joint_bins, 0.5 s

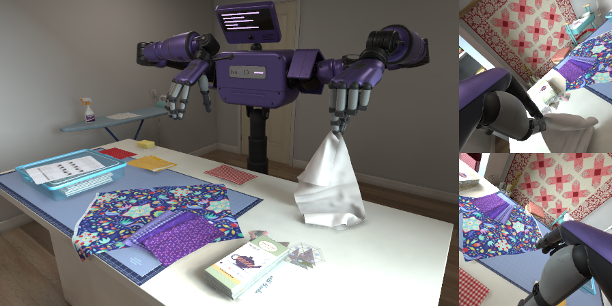R joints 107 12 -84 107 69 -97 92, 661 61 307, 0 0 -100, 100 0 0, 168, tips 26 -18 216, 37 182 218, 7 183 219, -22 184 213, -49 181 180. L joints 33 105 -23 104 106 -48 -2, 667 751 329, 17 -2 -99, -97 17 -17, 0, tips 26 -68 218, 30 -91 220, 11 -79 110, -18 -75 98, -39 -73 89. Torso joints 508. Camera 1711 1101 591, -74 -59 -32, -62 79 -2

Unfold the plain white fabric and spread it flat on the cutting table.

128 128 128 128 128 128 128 255 128 128 128 128 128 128 128 128 128 128 128 128 128 128 128 127 128 129 128 128 128 129 0 128 128 128 128 128 128 128 128 128 128 128 128 128 128 128 128
